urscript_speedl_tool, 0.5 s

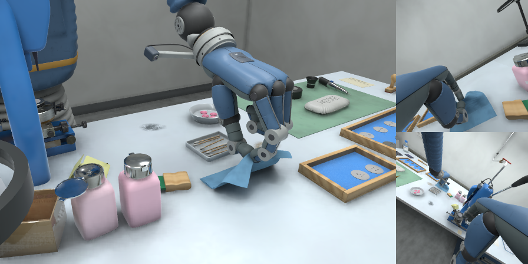R -444 91 782, 0 100 0, 55 0 -84, 154, tips 26 -17 196, 37 167 199, 7 168 200, -22 168 194. L 117 301 500, 21 93 -30, -58 36 73, 0, tips 30 -60 175, 34 -84 177, 11 -72 102, -19 -69 90. Camera 346, 1 44 90, 100 -3 0

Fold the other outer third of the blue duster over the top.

speedl(in_tool([0.000, 0.001, 0.000, 0.00, 0.00, 0.00]), a=5) # right
rq_move(0) # right
set_thumb([0.000, 0.000, 0.000]) # right
set_index([0.000, 0.000, 0.000]) # right
set_middle([0.000, 0.000, 0.000]) # right
set_ring([0.000, 0.000, 0.000]) # right
speedl(in_tool([-0.007, 0.070, 0.020, -0.13, 0.00, 0.01]), a=5) # left
rq_move(255) # left
set_thumb([0.000, 0.000, 0.000]) # left
set_index([0.000, 0.000, 0.000]) # left
set_middle([0.000, 0.000, 0.000]) # left
set_ring([0.000, 0.000, 0.000]) # left
